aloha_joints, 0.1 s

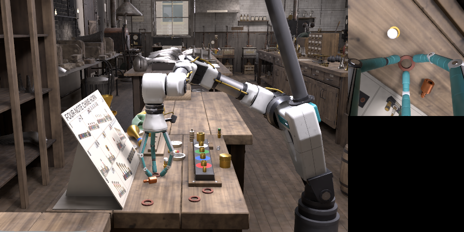R joints 134 3 -98 87 115 -86 -18, 620 145 12, 0 0 -100, -17 98 0, 30, tips 0 -20 200, 18 11 200, -19 11 200. Torso joints 125. Base. Camera 586 1353 471, -2 -98 -22, -100 3 -1
[2.345, 0.055, -1.706, 1.526, 2.013, -1.492, -0.322, 0.17, 0.000, -0.020, 0.200, 0.018, 0.011, 0.200, -0.019, 0.011, 0.200, 0.125, 0.000, 0.000, 0.000]

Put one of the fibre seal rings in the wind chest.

[2.350, 0.054, -1.700, 1.519, 2.020, -1.501, -0.324, 0.06, 0.000, -0.013, 0.197, 0.009, 0.005, 0.197, -0.010, 0.006, 0.197, 0.125, 0.000, 0.000, 0.000]
